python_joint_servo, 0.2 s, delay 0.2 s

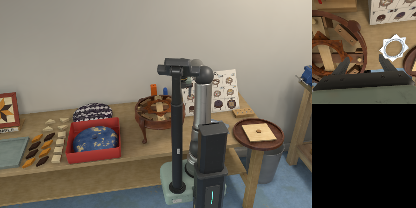R joints 28 11 31 101 -6 70 5, 492 -9 251, 0 0 -100, -2 -100 0, 88. Torso joints 408. Base. Camera -1098 374 1224, 84 -11 -53, -16 -99 -5
arm.servo_j([0.490, 0.197, 0.540, 1.759, -0.107, 1.216, 0.095])
arm.gripper.move(0.088)
torso.move(0.408)
base.move(0.000, 0.000, 0.000)

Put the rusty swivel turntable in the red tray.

arm.servo_j([0.367, 0.207, 0.652, 1.750, -0.132, 1.230, 0.326])
